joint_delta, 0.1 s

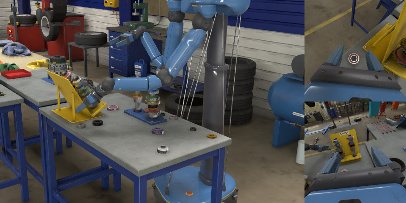R joints 49 3 141 61 -92 148, 460 -357 393, 91 28 -31, 30 -95 0, 94. L joints -1 28 65 27 -52 142, 748 124 117, 64 -37 -67, -50 -87 0, 70. Torso joints 704. Base. Camera 952 2256 815, -27 -92 -30, -96 28 1

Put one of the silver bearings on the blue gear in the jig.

R499500501499500500500 L499508459515527476500 B500500500
